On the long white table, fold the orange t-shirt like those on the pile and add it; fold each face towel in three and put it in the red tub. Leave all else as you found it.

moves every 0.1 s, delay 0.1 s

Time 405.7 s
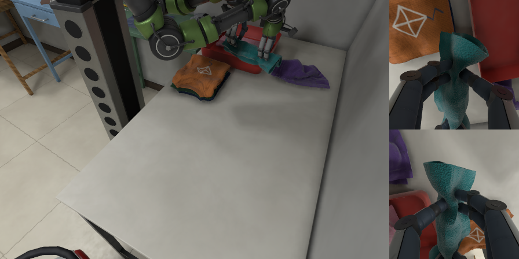C549 R569617455500600500446500416008t500485645i512509647m488510646e479582419 L543617479500600499573500568009t500515645i512489647m488488646e466592516

R504499558500488499500 L492501551501486500500
R501500558500489499500 L492501551501487500500
R500501557501489499500 L491501551501488500500
R498501554501491500500 L491501549500489500500
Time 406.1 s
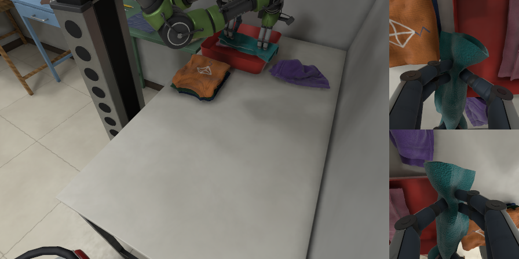C549 R571617474500600499458499409008t500485645i512509647m488510646e485577427 L541617496500600500561500579009t500515645i512489646m488488646e458591519

R498501550501492500500 L491502546500490500500
R497502545501493500500 L491503541501492500500
R496503541500494500500 L491503536501494500500
R496504535500495499500 L491504532501495500500
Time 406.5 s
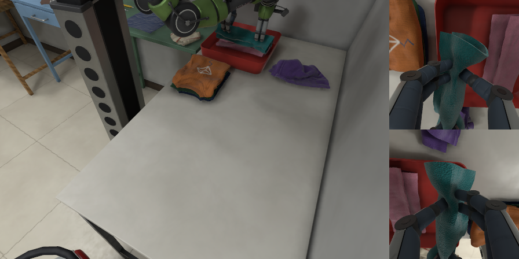C549 R571618491500600500468500405008t500485645i512509647m488510646e489572435 L538618511500600499552501586009t500515644i512489646m488488646e451590518

R496504530500496499500 L492504528
R496505525 L492505523501497500500
R496504520 L493504518
R497502512501499500500 L495503512
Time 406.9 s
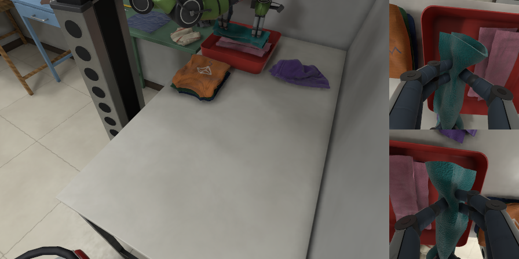C549 R569620503500600499472499404008t500485645i512509647m488510646e491568441 L536619521500600499548501588009t500515644i512489646m488488646e446589516

hold
hold
hold
R500499498
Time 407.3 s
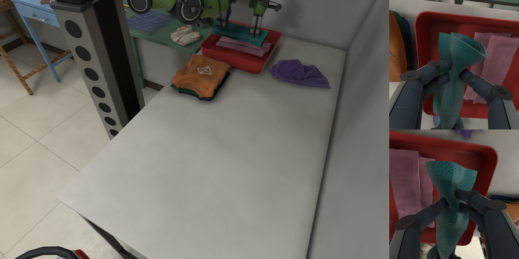C549 R569620506500600500473500404008t500485645i512509647m488510646e491567442 L535620525500600500547500588009t500515644i512489646m488488646e444589515

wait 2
R499501495 L498500496
R498502493 L497502493500499500500
R497504490499500499500 L496504491
R496504488 L495505489
R496504488 L495504490
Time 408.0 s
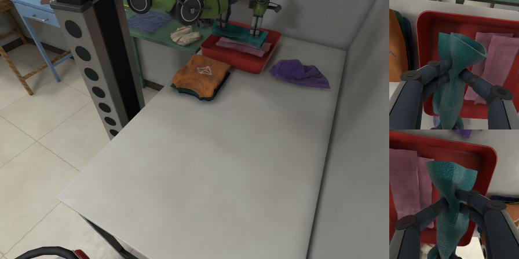C549 R568621505500600500473500404008t500485645i512509647m488510646e491567442 L535621523500600500546500589009t500515644i512489646m488488646e444588516

R496504490 L496504490
R497503493 L497502493
hold
hold
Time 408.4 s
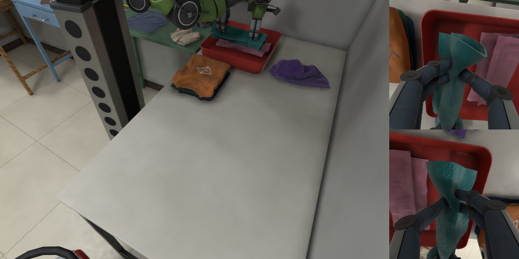C549 R567623503500600500474500404008t500485645i512509647m488510646e489570440 L534623521500600500546500589009t500515644i512489646m488488646e443588517

hold
R499500498 L498500499
R499503498e500504500 L498504499e499504500
R499511498e500512500 L498511499e499511500
R499520499e500520500 L499520500e499520500
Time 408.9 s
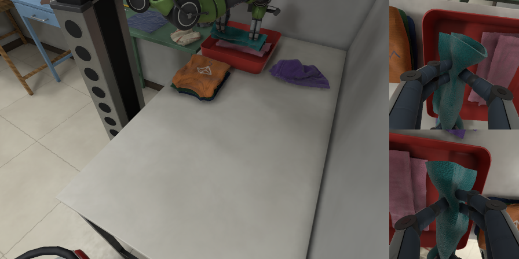C549 R567623502500600499473500404008t500485645i512509647m488510646e489570440 L534623520500600500546500589009t500515644i512489646m488488646e443588517

R499529499e500525500 L499528500e499525500
R500532499e500527500 L499532500e498527500
R500530499e500527500 L499530499e498527500
R500527499e500527500 L498528499e499527500
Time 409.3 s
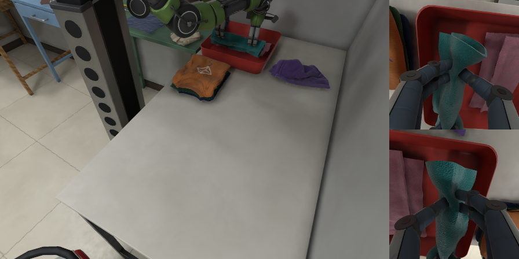C549 R567631502500600499473500404008t500485645i512509647m488510646e489577440 L534631520500600500546500589009t500515644i512489646m488488646e443595517

R499526499e500527500 L498526499e499527500
R499525499e500527500 L498525500e499527500
R499525500e500527500 L498526500e499527500
R499522500e500527500 L499523500e500528500
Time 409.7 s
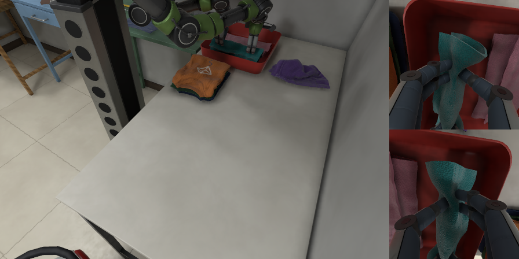C549 R567641502500600500473500404008t500485645i512509647m488510646e489586440 L534640520500600500546500589009t500515644i512489646m488488646e443604517

R499516500e501524500 L499517500e501525500
hold
hold
hold
